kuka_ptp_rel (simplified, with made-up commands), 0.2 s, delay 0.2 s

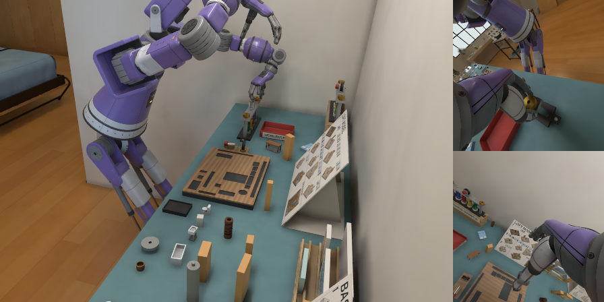R joints 140 20 -61 95 79 -115 69, 463 -26 1304, 0 0 -100, 100 0 0, 96, tips 15 -12 123, 21 106 124, 4 106 125, -13 107 122. L joints 107 71 -94 67 120 -102 -131, 398 451 921, 0 1 -100, 61 80 0, 34, tips 15 -23 124, 24 -70 125, 6 -72 125, -10 -42 58. Torso joints 434. Base. Camera 676 -1297 1552, -20 86 -47, 96 26 6

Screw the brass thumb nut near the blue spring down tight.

L: PTP_REL {A1 -2.65, A2 7.52, A3 1.48, A4 8.22, A5 2.87, A6 14.29, A7 17.52}
L: GRIP(37.6)
L: SET_ring({ring_x 0.0, ring_y 0.3, ring_z 1.6})
